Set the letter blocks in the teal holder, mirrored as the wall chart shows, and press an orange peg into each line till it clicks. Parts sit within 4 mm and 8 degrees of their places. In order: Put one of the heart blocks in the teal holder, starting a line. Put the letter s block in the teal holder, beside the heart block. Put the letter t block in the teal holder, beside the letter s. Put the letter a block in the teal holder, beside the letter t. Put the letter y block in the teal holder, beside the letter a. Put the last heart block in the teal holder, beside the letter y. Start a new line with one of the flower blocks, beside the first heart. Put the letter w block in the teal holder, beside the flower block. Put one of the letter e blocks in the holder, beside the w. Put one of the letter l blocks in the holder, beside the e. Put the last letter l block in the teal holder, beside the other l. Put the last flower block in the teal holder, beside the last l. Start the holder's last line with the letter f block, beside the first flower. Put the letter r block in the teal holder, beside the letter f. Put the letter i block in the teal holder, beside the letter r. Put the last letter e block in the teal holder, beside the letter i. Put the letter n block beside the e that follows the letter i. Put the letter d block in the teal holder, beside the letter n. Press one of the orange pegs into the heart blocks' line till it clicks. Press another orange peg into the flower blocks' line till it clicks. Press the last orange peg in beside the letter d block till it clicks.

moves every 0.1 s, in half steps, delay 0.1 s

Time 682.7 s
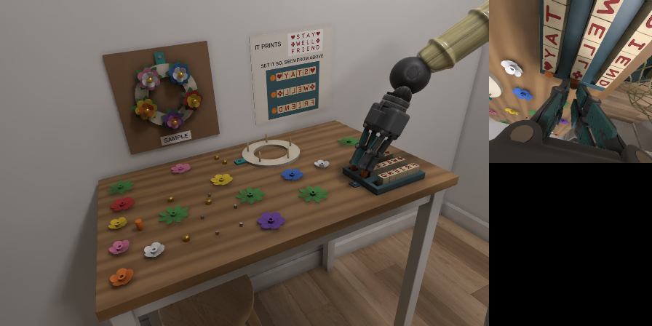C528 R568598424454587481538500407014e691479418

R493530495
R491526495
hold
hold
R492520496
hold
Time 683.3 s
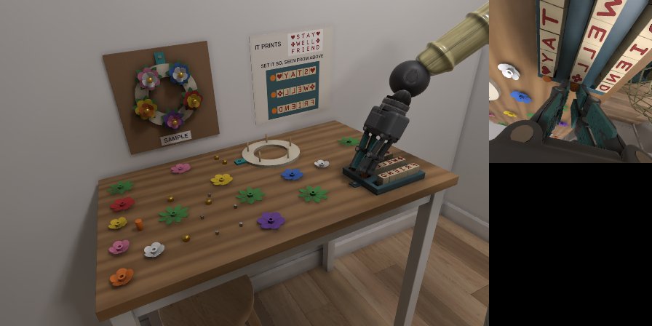C528 R568600424454587481538500407014e690479419

R492520496
R493520495
hold
hold
R498500501500500500500
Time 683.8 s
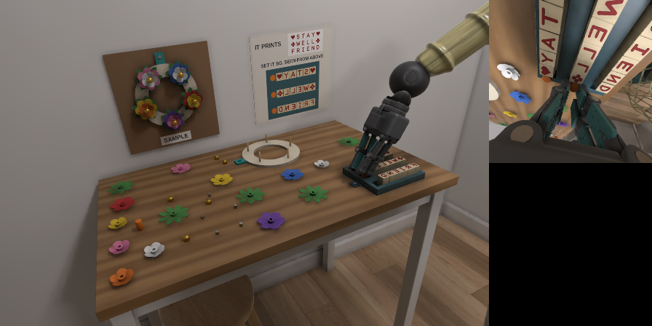C528 R568600423454587482538500407014e689479419

hold
hold
hold
hold
hold
R500500500
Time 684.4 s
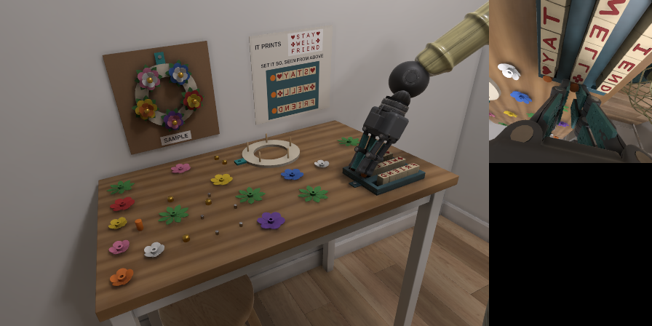C528 R567600424454587482538500407014e690479419

hold
hold
R500500500500500500510
hold
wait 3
R496496495498500501500
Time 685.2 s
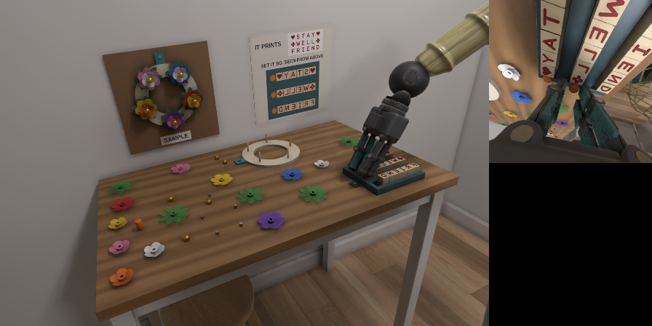C528 R568600424454587481538500407024e690479419

R493492495499500498500
R489490493507500484500e452458499
R485486494514500467500e405424496
R488488495517500457500e387420496
R495496497518500456500e380426491
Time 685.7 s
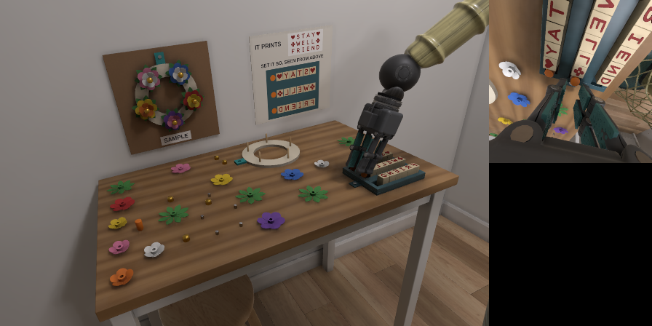C528 R565598422472595488538500407024e674467419

R503506500518500456500
R501508502517500457500e354428479
R497504500512500471500e401456484
hold
hold
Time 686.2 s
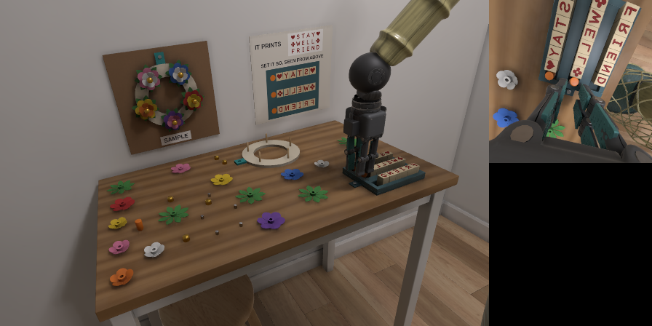C528 R565599423500600500538500407024e648454415

hold
R496500498
hold
hold
hold
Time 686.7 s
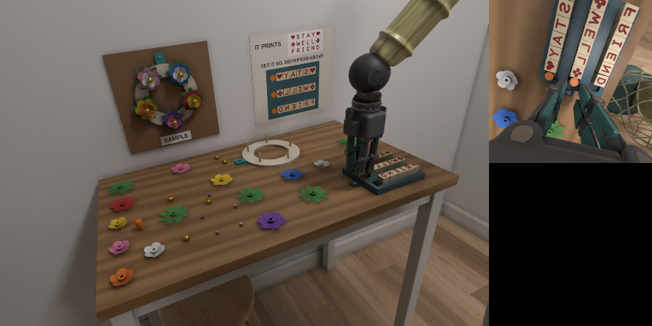C528 R565599423500600500538500407024e647454415

R499500498
hold
R499500498
hold
R499500498500500500476
hold
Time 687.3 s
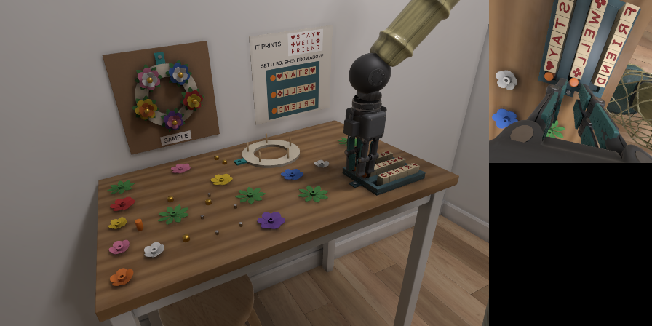C528 R565599422500600500538500407024e647454415

hold
R500500500
R500502500
R500508500
R500514500
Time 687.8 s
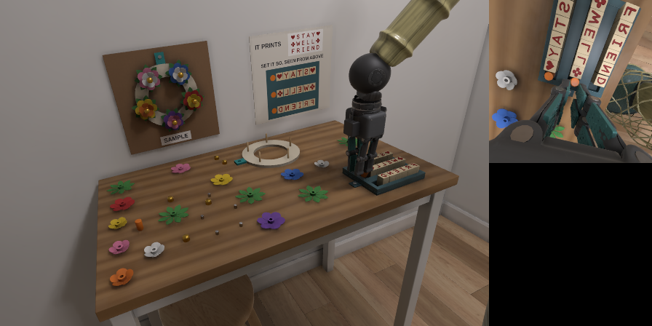C528 R565599422500600500538500407014e647454415

R500518500
R499522498
R497524500
R496526498
R496528498
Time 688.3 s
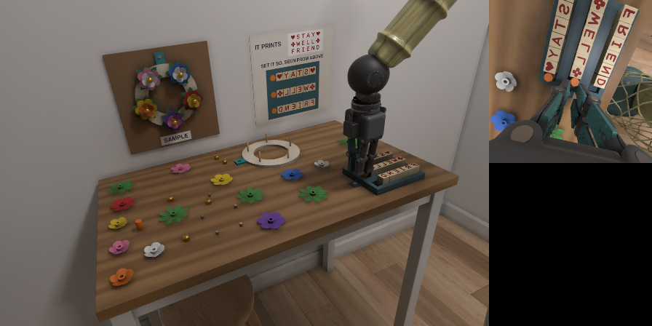C528 R565600423502600502538501407014e644453414

R497528497
hold
hold
R497524497
R497526497
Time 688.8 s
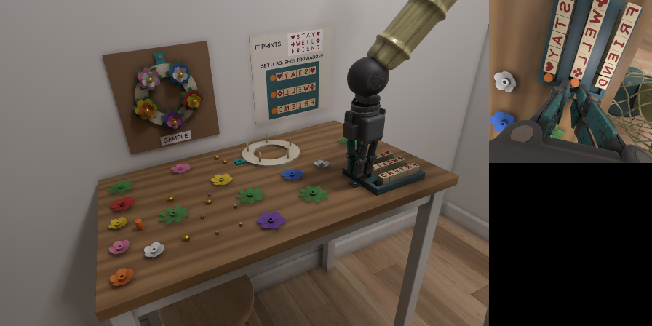C528 R565601423502600502538501408014e643453415

R497528497
R497530497
hold
hold
R500520497
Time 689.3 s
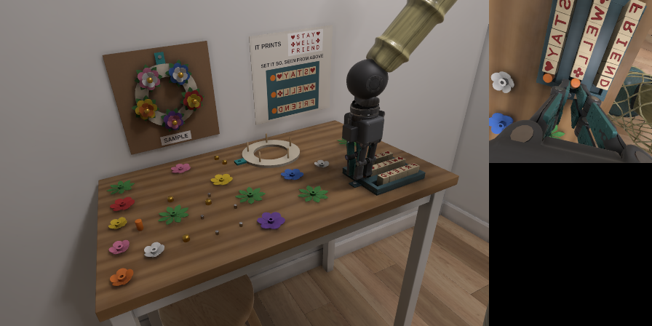C528 R565602423501600501538501408014e643454415

hold
R500518497
R500512497
R499506498
R497504497
R497502497
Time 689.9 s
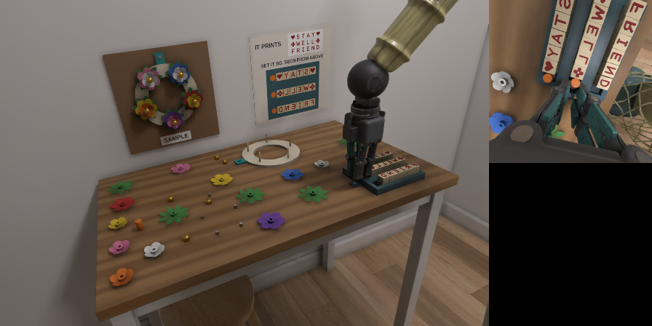C528 R565602423500600501538500408014e644454415

hold
R499502498
hold
hold
R499502498500500500513
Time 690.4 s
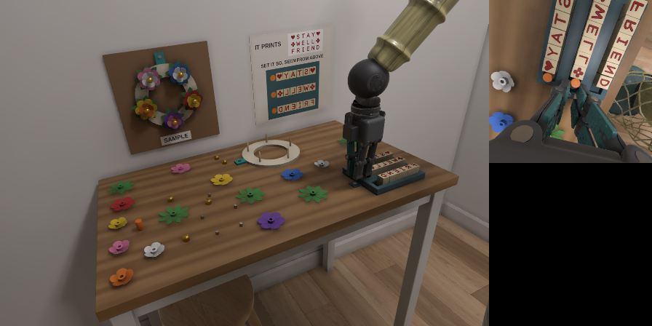C528 R565602423500600500538500407014e644454415

hold
hold
hold
hold
hold
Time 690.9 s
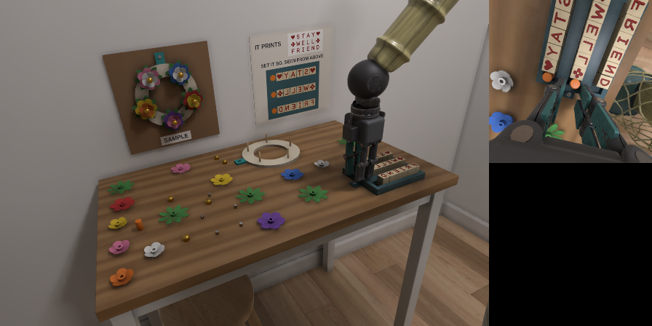C528 R565602422500600500538500408027e644454416

hold
hold
R501500502
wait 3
R503496500494500515500
R504492502488500529500
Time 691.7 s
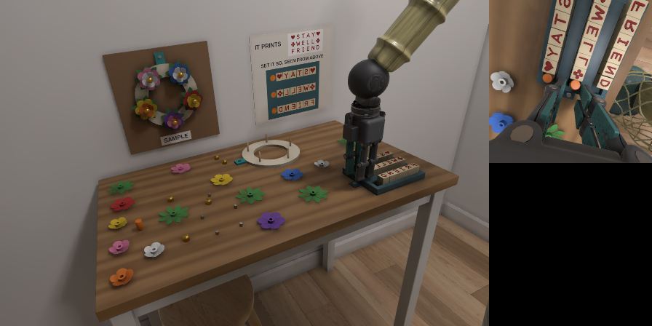C528 R565602423499600500538500408027e649456416

R509492505484500537500e647572523
R509492505485500538500e652588519
R507492502486500536500e644596513
R507492502486500533500e627596506
R505496503492500522500
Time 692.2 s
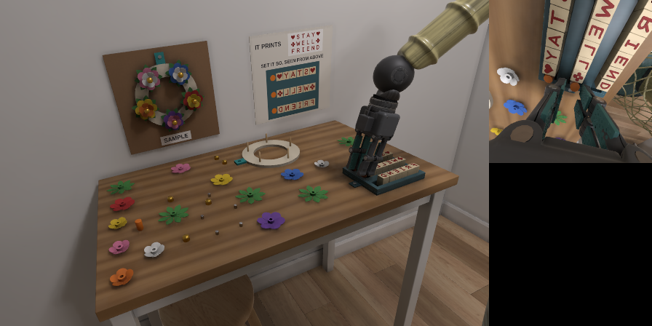C528 R567600423467594486538500408027e685478420

hold
R499500498498500501500
R497500497
hold
R500500500500500500473
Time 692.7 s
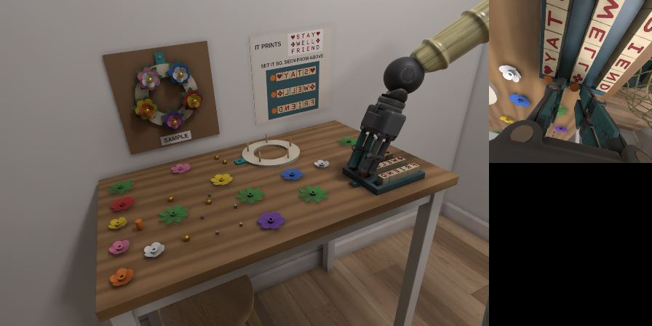C528 R568600424461591484538500408027e690481420

R499500498
R496498495
R497494497
R499490498502500499500
R499484498504500489500
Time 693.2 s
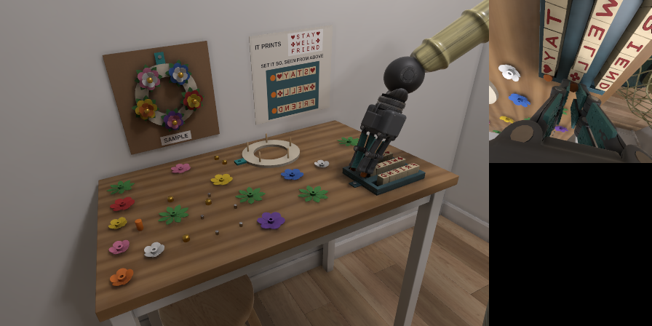C528 R567599424461591484538500408014e689480420

R495480497509500479500
R493480498512500471500
R495482497514500464500e391410482
R493484498514500464500
R493490498513500468500
